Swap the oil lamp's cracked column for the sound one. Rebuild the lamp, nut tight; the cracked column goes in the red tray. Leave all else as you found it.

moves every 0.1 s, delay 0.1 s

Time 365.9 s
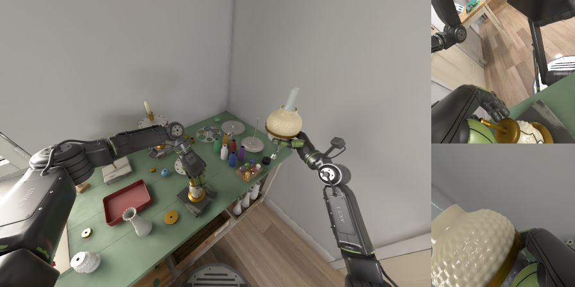C543 R566593362420511558559500581072t515505624i523591625m505593625r490543556l478541551e590623246 L476631334500600500430500572041t515482625i524426626m506425625r490460566l478461560e409568304 E501543

Lt500496500i500505500m500505500
Lt500495500i500505500m500505500
Lt500495500i500505500m500505500
Lt500497499i500502499m500502499
Lt501490497i499505498m500504498r500500498l501500498
Lt501483496i499507498m500507497r500500497l501500497
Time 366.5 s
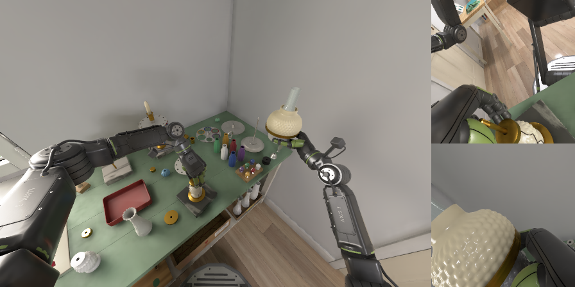C543 R566593362420511558559500581072t515505624i523591625m505593625r490543556l478541551e590623246 L476631334500600500430500572034t515479625i524430625m506430625r490460566l478461560e408568304 E501543

L499491498t501483496i499508498m500508497r500500497
L499478498i499509498r500500497l501500497
L499467499r500500497
L499462499r500500497l500500498
L498461498r500500497l500500498e497479501
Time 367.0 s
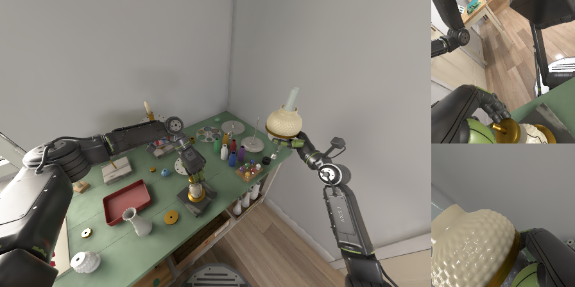C543 R566593362420511558559500581072t515505624i523591625m505593625r490543556l478541551e590623246 L476621334501600500430500572032t515477624i524430625m506430625r490460561l479461555e407563304 E501543

L496462497
L485469493t502484496r500499497l500499498
L470481486
L455497483
L446507485r499499499l500499499e465503473
